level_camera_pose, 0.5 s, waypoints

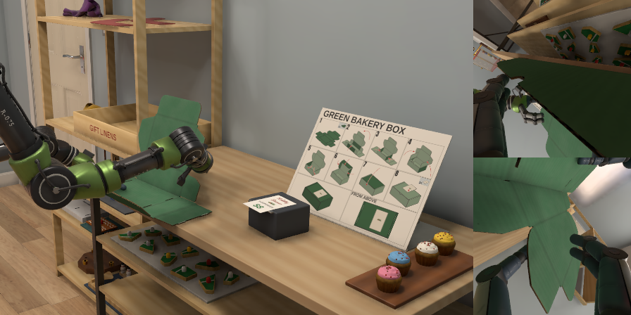R -144 491 1655, -35 26 90, -81 -56 -16, 56, tips 0 -38 145, 12 35 146, -12 35 146. L -344 568 1642, 86 45 -23, 4 40 92, 126, tips 0 71 148, 12 -73 147, -12 -74 147. Base. Camera 614, 0 28 96, 100 -1 0
R464623664465526590419444484056t500500500i500500500m500500500 L414642661586545477504540592126t500500500i500500500m500500500 B500500500

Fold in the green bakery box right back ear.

R450620652465529589410463477050t500505499i500499500 L414645660585545474504544590126t500515493i500499500
